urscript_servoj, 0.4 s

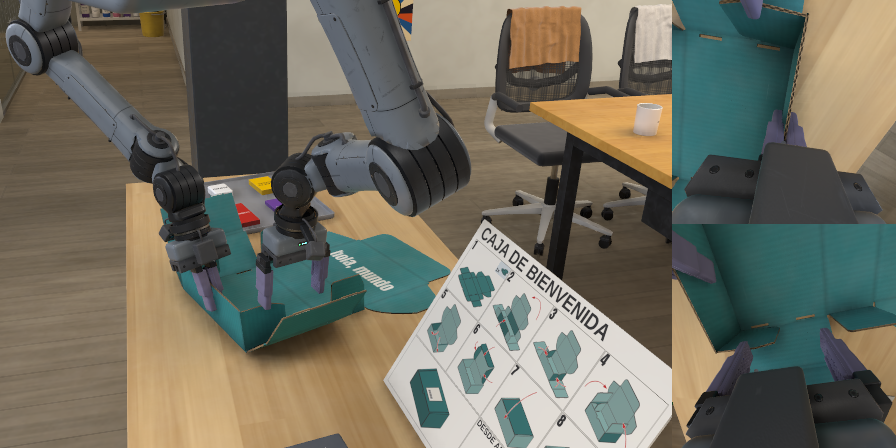R joints 15 24 -73 94 -50 -59 40, 215 -33 92, 1 10 -100, 99 -15 -1, 93. L joints -2 40 -72 97 -14 -36 -11, 139 89 47, 5 -35 -93, -98 14 -11, 7. Torso joints 674. Base. Camera -457 -859 706, 62 66 -42, 74 -68 2
servoj([0.2689, 0.4207, -1.2721, 1.6391, -0.8746, -1.0379, 0.7007]) # right
rq_move(3) # right
servoj([-0.0313, 0.6926, -1.2578, 1.6955, -0.2399, -0.6345, -0.1900]) # left
rq_move(235) # left
set_torso([0.674])
set_base([0.000, 0.000, 0.0000])

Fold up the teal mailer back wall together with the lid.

servoj([0.2675, 0.4208, -1.2053, 1.6799, -0.9910, -1.0694, 0.7474]) # right
rq_move(1) # right
servoj([-0.0309, 0.6877, -1.2592, 1.6858, -0.2349, -0.6294, -0.1949]) # left
rq_move(255) # left
set_base([0.000, 0.000, -0.0001])
